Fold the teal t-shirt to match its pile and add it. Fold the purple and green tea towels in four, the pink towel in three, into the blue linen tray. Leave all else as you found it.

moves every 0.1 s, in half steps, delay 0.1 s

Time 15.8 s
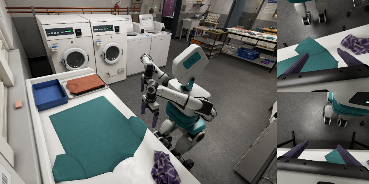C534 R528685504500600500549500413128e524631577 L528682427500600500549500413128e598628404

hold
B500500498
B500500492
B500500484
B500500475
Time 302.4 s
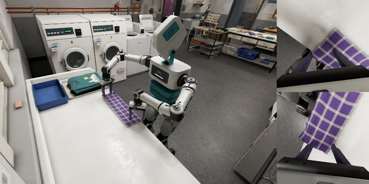C534 R436715540500600500440500420077e463641610 L510721465500600500401500512092e568652418

R501494508500536500500
R501496508500536500497
R501496508500536500500
R501498508500536500496
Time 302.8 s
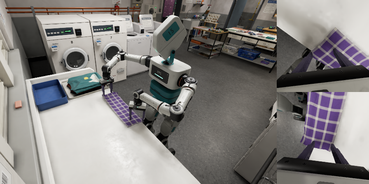C534 R436713542500600500419500441070e464641612 L510721465500600500401500512092e568652418

R501498508500534500500
R501498508500534500497
R501498508500536500500
R501498508500536500496
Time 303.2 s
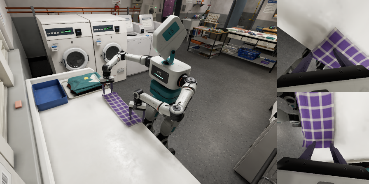C534 R436713544500600500408499462063e464641614 L510721465500600500401500512092e568652418

R501498508500536500500
R501498508500536500497
R501498508500534500500
R501498508500534500496e501494506
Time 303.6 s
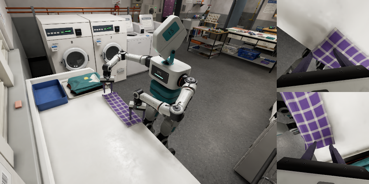C534 R437712546499600500400499492056e465641615 L510721465500600500401500512092e568652418

R501500508500536500500e503494508
R501500508500536500497e503496506
R501500508500536498500
R501498508500536500496
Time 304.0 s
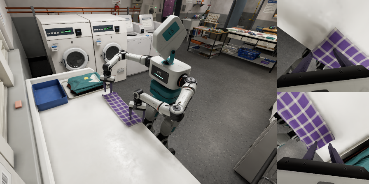C534 R437712548500600500402500519049e466640617 L510721465500600500401500512092e568652418

R501500508500534500500
R501500508500534500497
R501500508500536500500
R503502508500536500500
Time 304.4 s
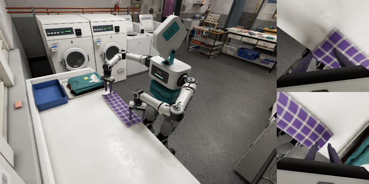C534 R437712549500600500409500541042e467640618 L510721465500600500401500512092e568652418

R503510508500536500500
R503518506498536498500
R503530506498534498500
R503538506498534500500
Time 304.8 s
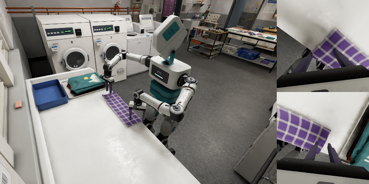C534 R438715551500600499426501567042e468641620 L510721465500600500401500512092e568652418

R503534506500528500500
R501524504500520500500
R500512502500510500500
hold
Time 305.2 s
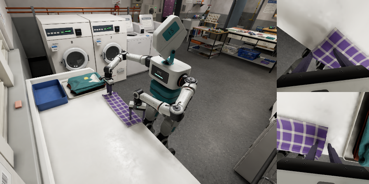C534 R438721552500600499439501579042e468643621 L510721465500600500401500512092e568652418

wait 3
R500502500
R500504500
R500506500
R500508500
hold
hold
R500508500500500500493
R502508498
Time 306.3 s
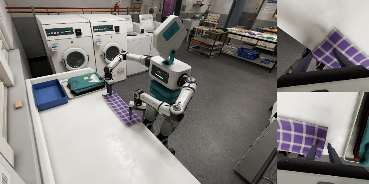C534 R438721552500600498440502580042e468643621 L510721465500600500401500512092e568652418

R505508497500500500486
R505508495
R503508496502500500490
R505508495
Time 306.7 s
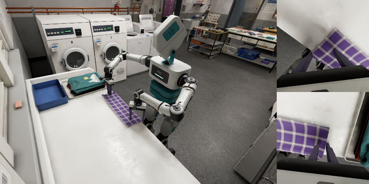C534 R439721551500600497440502580021e468643621 L510721465500600500401500512092e568652418

R505508495502500500492
R507508495
R507508495500500498493
R507508495
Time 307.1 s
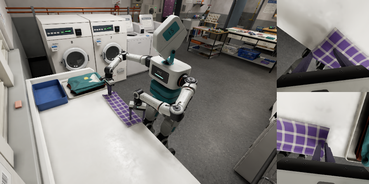C534 R440721550500600498440501580011e468643620 L510721465500600500401500512092e568652418

R505510493500500498495
R505510493500500500495
R503506494500500500500
hold
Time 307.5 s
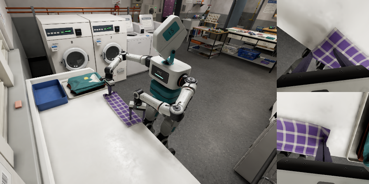C534 R440721549500600498440502580002e467643620 L510721465500600500401500512092e568652418

R502508498
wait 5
R505502497
R505494495
R505484493502500500500
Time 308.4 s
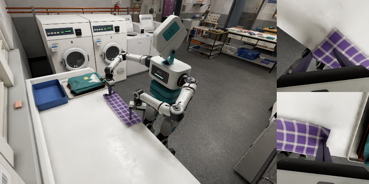C534 R441721549501600498440502580002e467643619 L510721465500600500401500512092e568652418

R505476491504500501500
R507472491
R507472491
R507472491
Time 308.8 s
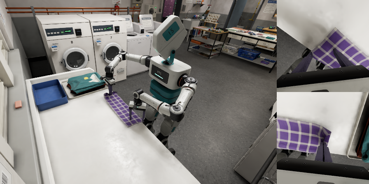C534 R442717547500600500440500580002e467642618 L510721465500600500401500512092e568652418

R508474489
R508474489
R508474489
R505480491
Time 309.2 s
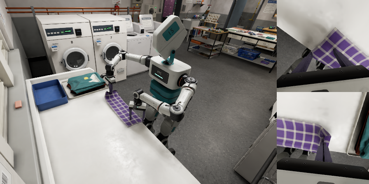C534 R444711545500600500440500580002e466641617 L510721465500600500401500512092e568652418

R503486492
R503494496
hold
hold
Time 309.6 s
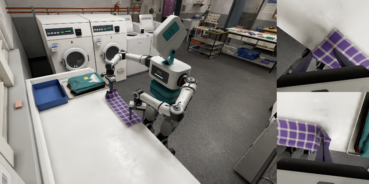C534 R445707544500600500440500580002e465640616 L510721465500600500401500512092e568652418

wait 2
R498506502
R495512505
R490522511500502500500
R488528512
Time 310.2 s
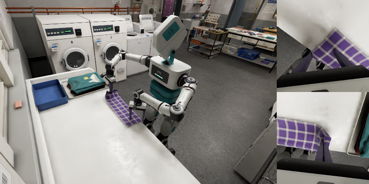C534 R444709544501600500440500580002e466640616 L510721465500600500401500512092e568652418

R488530514
R490528515
R490528513500500502500
R490528513
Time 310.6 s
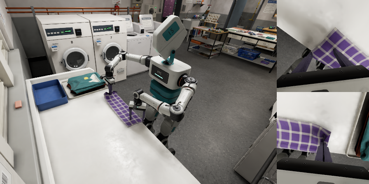C534 R442715547501600500441500580002e466642618 L510721465500600500401500512092e568652418

R490522513
R493516509
hold
hold
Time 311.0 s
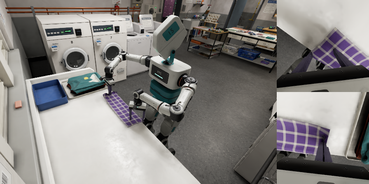C534 R440720550500600500441500581002e467643619 L510721465500600500401500512092e568652418

R500500500
hold
R500500500500500500510
R497498504
R493496507500500498529
R495496505498500498500
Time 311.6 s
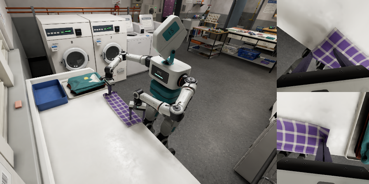C534 R440720550500600500441500580002e467643620 L510721465500600500401500512092e568652418

R498498500498500498540
R503500496498500498529
R503500494
R503500496498500500500
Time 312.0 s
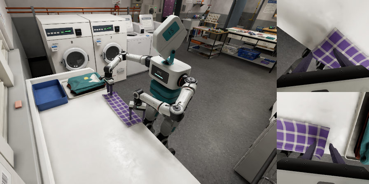C534 R440719550502600499441502580056e468643620 L510721465500600500401500512092e568652418

hold
hold
hold
R500506500
R500514500
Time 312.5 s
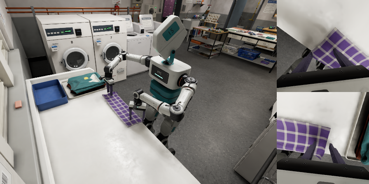C534 R440719550502600498441503580056e468643620 L510721465500600500401500512092e568652418

R500518500
R500518500
R500518500
hold
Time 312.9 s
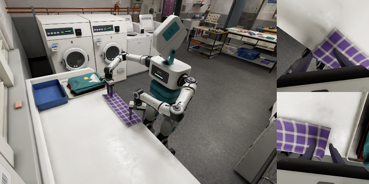C534 R440721550502600498441503580056e468644620 L510721465500600500401500512092e568652418

R500516502
R500514502
R500512500
hold
R500510500502500500493
R502510498
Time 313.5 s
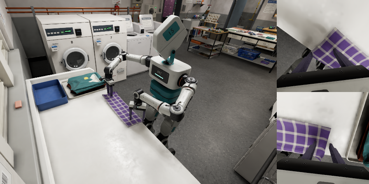C534 R440721550502600498441503580056e468644620 L510721465500600500401500512092e568652418

R503510494500500500486
R503510496
R505510497502500500490
R505510495502500500490
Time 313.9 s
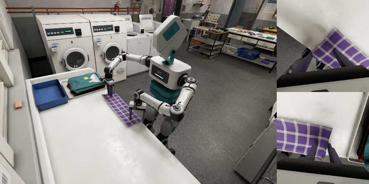C534 R441721549502600497441503580042e468644620 L510721465500600500401500512092e568652418

R505512497502500500495
R505510497
R505510497502500498492
R507512495
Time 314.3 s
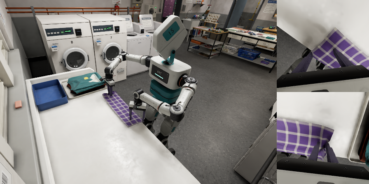C534 R441721548501600497440503580027e467644619 L510721465500600500401500512092e568652418

R505510497502500500493
R505510497
R504512499502500500495
R506510497
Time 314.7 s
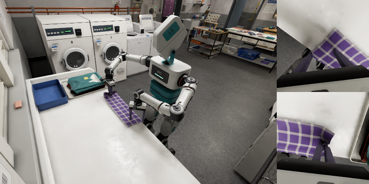C534 R442721547501600498440503580013e467644618 L510721465500600500401500512092e568652418

R506510497500500498495
R507512495500500498495
hold
R505510497
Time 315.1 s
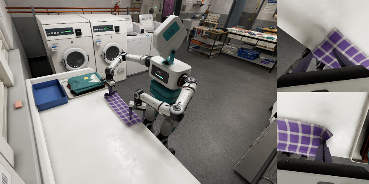C534 R443721546501600498441503580003e467644618 L510721465500600500401500512092e568652418

hold
hold
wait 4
R507500495 L498494500500500500497
R512490489502498500500 L498484500500500500494
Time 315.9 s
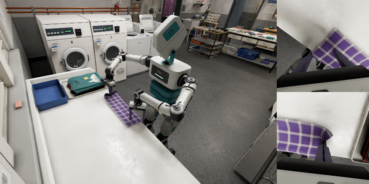C534 R443721546501600498441502580003e466644617 L510721465500600500401500512092e568652418

R515474480 L500472498502500500495
R520460474502500500500 L503464496502502500492
R522456473504500501500 L503462494500504500500
R520458471 L503464492500508500493
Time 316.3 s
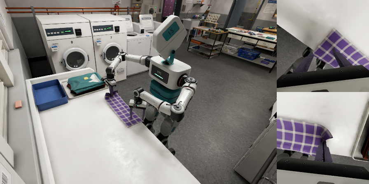C534 R446716542501600499440501580003e465643615 L510716465500600500401500513087e569650417

R520460471 L506466485500514500500
R524462469 L511464479500518500490
R524462469 L518466472500520500500
R523462467 L521466467500522500497
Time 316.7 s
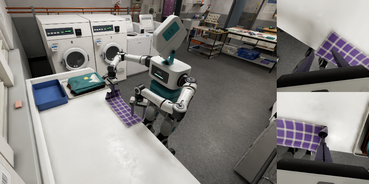C534 R451707536501600500440500580003e463641609 L512708462500600500402500522077e571646416

R525464467 L522468461500522500500
R525464467 L524468457500520500497
R525464467 L524470457500520500500
R523464467 L524474459500522498497
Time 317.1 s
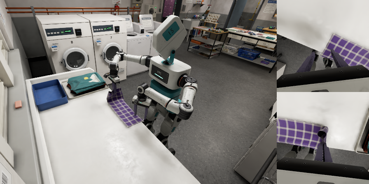C534 R456699528501600500440500580003e461638603 L517701453499600500407499538071e579642412

R523466469 L524476459500524498500
R523468469 L522478461500526500500
R523466469 L524480461500528500500
R522466471e497480465 L526480459498530500496
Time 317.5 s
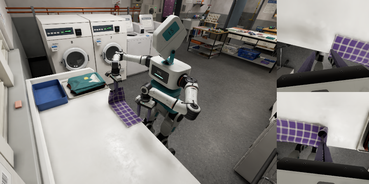C534 R461691521501600500440500580003e459635595 L522695445500600501416499554068e587640409

R520468471e498476467 L526480457498530500500
R522470471 L526482457500530500500
R522468471 L528484455500530500500
R520468471 L529484454500530500497
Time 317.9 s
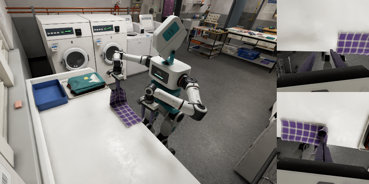C534 R466684515501600500440500580003e459631588 L528691436500600500430500572064e596639408

R520470471 L529484454500530500500
R520470472 L528488455500528500500
R517476478 L523492463500524500500
R512484484 L518494472498518500500
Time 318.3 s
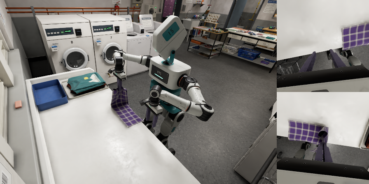C534 R471677509501600500440500580003e459627581 L534688425499600501448499585061e605639407

R505492491 L508498485
L503500496500502498500
hold
L500500500
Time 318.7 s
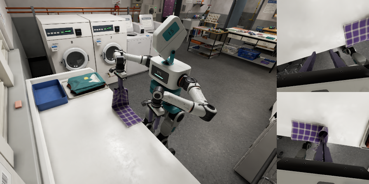C534 R472675506501600500440500580003e459626578 L536687422500600500455499589061e608639407

hold
hold
hold
hold
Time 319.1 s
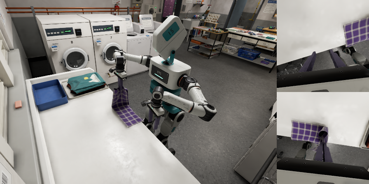C534 R472675506501600500440500580003e459626578 L536687422500600501455500589061e607639407

hold
hold
R505506493500500502500
R512512484502500502500
R518520472504500503500
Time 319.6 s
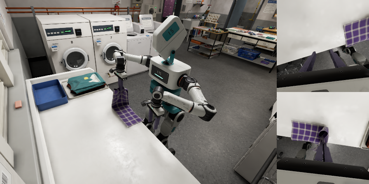C534 R473676506500600500440500580003e459626577 L536687422500600501455500589061e607639407

R523528465505500505500
R525532463505500505500
R523530465503500505500
R523530465503500505500
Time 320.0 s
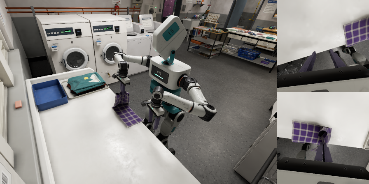C534 R478681499498600504440495580003e460627568 L536687422500600501455500589061e607639407

R523532463503500505500
R525532463503502505500
R525532467503500505500
R523534467
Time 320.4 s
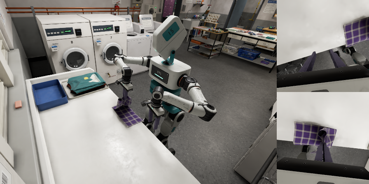C534 R483689490494600508441490580003e463628557 L536687422500600501455500589061e607639407

R523534467502500500500
R523534467
R523536467500500502500
R523536467500500502500
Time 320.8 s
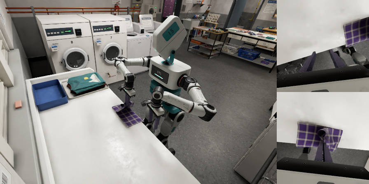C534 R488696483493599509441488580003e466632548 L536687422500600501455500589061e607639407

R523536469
R523536469
R523536469500500502500
R523538469502500502500
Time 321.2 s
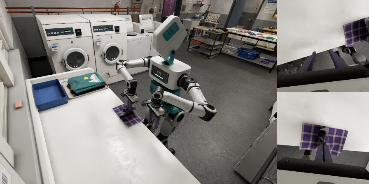C534 R493703477493599510441488580003e470635540 L536687422500600501455500589061e607639407

R522536471
R517530476
R512522484
R505512491
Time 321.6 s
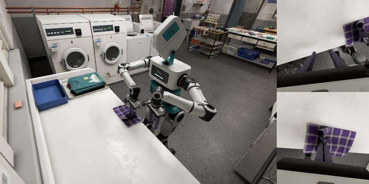C534 R498712470492599511441486580003e475639533 L536687422500600501455500589061e607639407

hold
hold
hold
hold
R505500495502500502500
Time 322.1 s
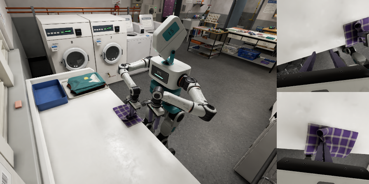C534 R498713470492599511441487580003e476640532 L536687422500600501455500589061e607639407

R510500489504500503500
R512502484504500503500
R515504480506500503500
R515506480505500505500
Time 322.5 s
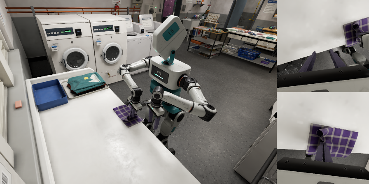C534 R500713467490599513441484579003e479640529 L536687422500600501455500589061e607639407

R513506482505500505500
R510508487505498505500
R507510491505498505500
R505514491505500505500
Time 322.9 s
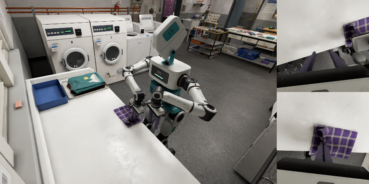C534 R503715464487598518441478578003e486641522 L536687422500600501455500589061e607639407

R503518492505500505500
R503518496505500505500
R500514498
R500508500
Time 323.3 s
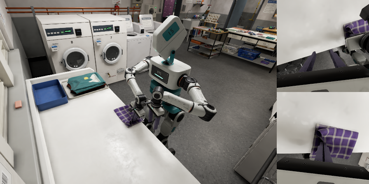C534 R504718462484596522442473577003e491643519 L536687422500600501455500589061e607639407

hold
R500500500
hold
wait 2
R503500496496500497508
